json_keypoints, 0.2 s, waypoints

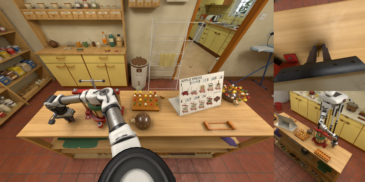R 600 504 17, -1 0 -100, -11 99 0, 19. Base. Head 0 44. Camera 252 0 667, 72 0 -69, 0 -100 0
{"arm": {"points": [600.5, 503.5, 136.6, 601.9, 484.7, 16.5, 597.7, 523.1, 16.7]}, "base": [0.0, 0.0, 0.000], "head": [0.000, 0.768]}

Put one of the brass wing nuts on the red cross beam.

{"arm": {"points": [600.6, 503.4, 140.6, 600.9, 494.0, 20.6, 598.7, 513.9, 20.7]}}
